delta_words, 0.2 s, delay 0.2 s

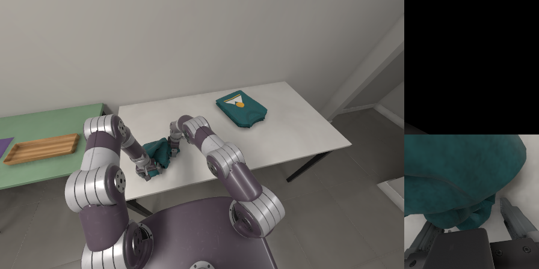R -181 814 512, -20 98 -1, -2 0 100, 94. L -297 815 344, 1 100 0, 97 -1 24, 94. Base. Camera 1629, 0 79 61, 100 0 0

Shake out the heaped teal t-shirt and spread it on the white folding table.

R left 1 near 1 tipaway 0 close 34 L near 1 tipnear 1 close 34 B500500500
